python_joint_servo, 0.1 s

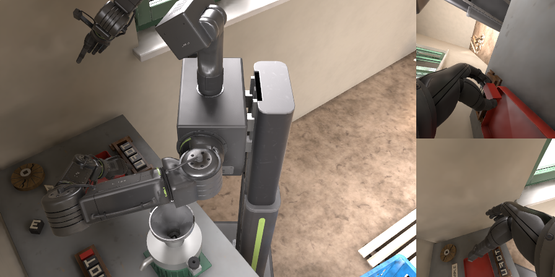R joints -6 147 37 131 -75 74 -8, 430 -208 457, 62 23 -75, 3 -96 -26, 81, tips 13 -10 103, 18 89 104, 3 90 105, -11 90 102, -24 88 86. L joints 87 20 -122 99 -41 37 56, 362 -47 79, 14 -41 -90, 92 40 -4, 35, tips 13 -14 105, 20 -62 105, 6 -62 105, -8 -34 48, -18 -34 43. Torso joints 730. Base. Camera 48 771 1170, 1 -67 -74, -100 -1 0
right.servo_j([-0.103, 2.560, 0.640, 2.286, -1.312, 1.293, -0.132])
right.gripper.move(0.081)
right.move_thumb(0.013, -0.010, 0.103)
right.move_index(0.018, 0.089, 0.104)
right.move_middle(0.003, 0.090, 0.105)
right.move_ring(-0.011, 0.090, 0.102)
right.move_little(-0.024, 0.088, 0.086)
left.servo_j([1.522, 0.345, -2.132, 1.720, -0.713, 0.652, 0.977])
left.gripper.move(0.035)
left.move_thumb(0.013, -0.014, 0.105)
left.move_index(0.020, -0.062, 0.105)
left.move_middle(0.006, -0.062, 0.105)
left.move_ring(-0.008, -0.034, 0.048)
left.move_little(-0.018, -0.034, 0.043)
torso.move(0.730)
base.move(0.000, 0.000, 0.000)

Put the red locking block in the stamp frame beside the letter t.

right.servo_j([-0.102, 2.559, 0.640, 2.287, -1.312, 1.293, -0.133])
left.servo_j([1.467, 0.195, -2.080, 1.601, -0.689, 0.557, 1.038])
left.gripper.move(0.020)
left.move_thumb(0.015, -0.033, 0.101)
left.move_index(0.019, -0.052, 0.103)
left.move_middle(0.005, -0.053, 0.102)
left.move_ring(-0.008, -0.034, 0.049)
